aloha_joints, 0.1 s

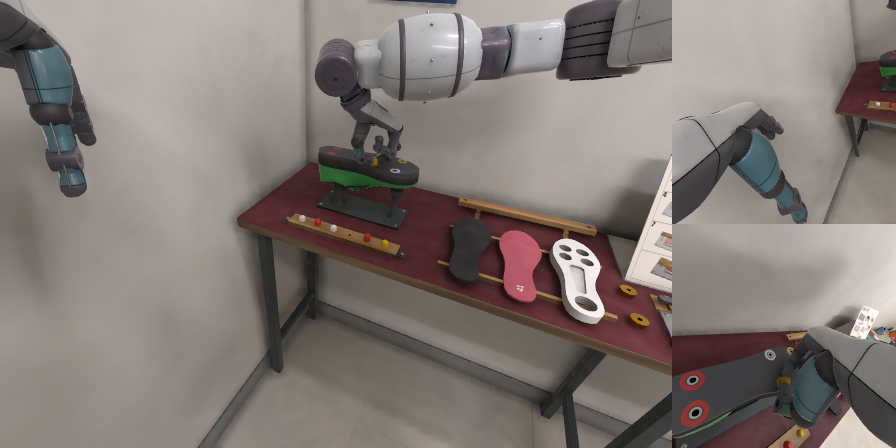R joints 83 40 -88 93 61 -116 154, 670 -275 160, 0 0 -100, -22 -98 0, 3, tips 25 41 133, 27 73 136, 9 56 78. L joints 34 31 -3 136 32 -115 26, 537 270 336, 0 0 -100, -100 0 0, 119, tips 21 13 152, 30 -130 154, 6 -130 154. Torso joints 553. Base. Camera 86 195 497, 69 -43 -58, -50 -86 4
[0.590, 0.533, -0.048, 2.375, 0.561, -2.009, 0.451, 1.00, 0.021, 0.013, 0.152, 0.030, -0.130, 0.154, 0.006, -0.130, 0.154, 1.454, 0.694, -1.536, 1.624, 1.068, -2.019, 2.694, 0.02, 0.025, 0.041, 0.133, 0.027, 0.073, 0.136, 0.009, 0.056, 0.078, 0.553, 0.000, 0.000, 0.000]

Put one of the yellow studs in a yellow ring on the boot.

[0.588, 0.533, -0.048, 2.374, 0.560, -2.007, 0.450, 1.00, 0.021, 0.013, 0.152, 0.030, -0.130, 0.154, 0.006, -0.130, 0.154, 1.490, 0.696, -1.592, 1.628, 1.093, -1.989, 2.684, 0.00, 0.025, 0.042, 0.132, 0.027, 0.071, 0.135, 0.009, 0.056, 0.078, 0.554, 0.000, 0.000, 0.000]
